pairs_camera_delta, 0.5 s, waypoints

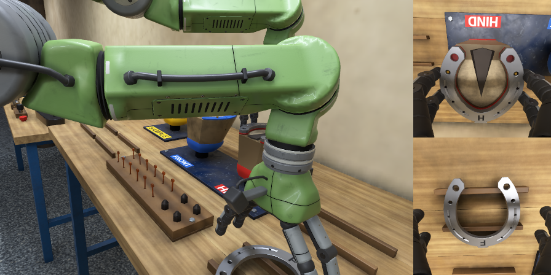R 88 173 405, -6 94 33, -59 -30 75, 126, tips 19 -87 139, 18 86 139, -18 86 139, -18 -86 139. L 143 -18 674, -5 94 33, -59 -30 75, 110, tips 18 62 147, 18 -64 148, -18 -63 147, -18 62 147. Base. Camera 346, 6 -94 -33

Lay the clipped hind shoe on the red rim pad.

R: position x=-2 y=+25 z=+9 rotation rx=-0.4 ry=+0.0 rz=-0.2 grip=-1 thumb thumb_x=+0 thumb_y=+8 thumb_z=+5 index index_x=+0 index_y=-8 index_z=+5 middle middle_x=+0 middle_y=-9 middle_z=+6 ring ring_x=+0 ring_y=+9 ring_z=+6 | L: position x=+0 y=-1 z=+0 rotation rx=+0.1 ry=+0.0 rz=+0.1 grip=+7 thumb thumb_x=+0 thumb_y=+4 thumb_z=+0 index index_x=+0 index_y=-4 index_z=+0 middle middle_x=+0 middle_y=-4 middle_z=+0 ring ring_x=+0 ring_y=+4 ring_z=+0
